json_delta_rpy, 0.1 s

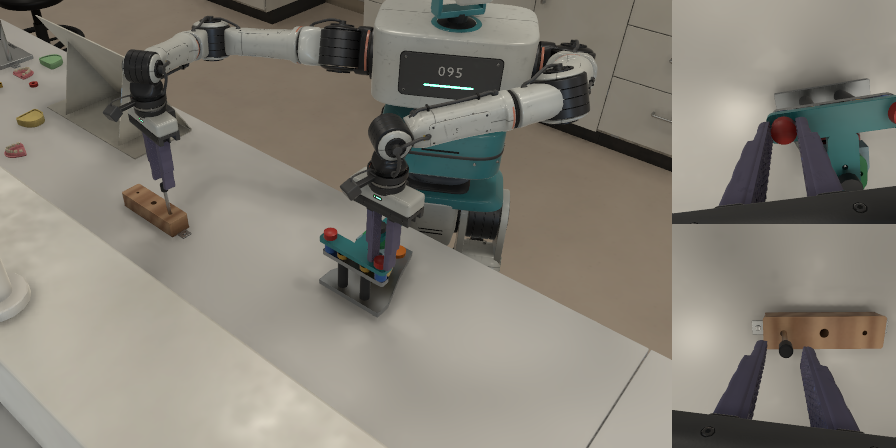R 303 -578 137, 0 0 -100, -62 -78 0, 36. L 477 -81 145, 1 0 -100, -50 -87 0, 26. Base. Camera 1404 4 966, -77 -14 -62, -19 98 1

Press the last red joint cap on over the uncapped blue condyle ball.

{"right": {"position": {"x": 0.2, "y": 0.0, "z": -6.7}}, "left": {"position": {"x": 0.0, "y": 0.0, "z": 2.0}, "grip": 0.00}}
